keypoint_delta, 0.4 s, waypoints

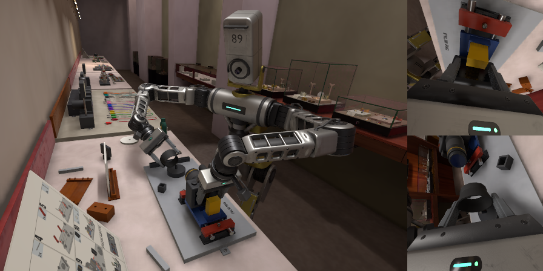R -111 431 784, 73 53 -44, -67 69 -28, 72. L 49 421 539, -16 93 34, -90 0 -44, 64. Base. Camera 1354, 3 38 92, 100 -7 0

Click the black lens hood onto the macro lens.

R574520458484467457502456458 L500499501501502497501502497 B500500500
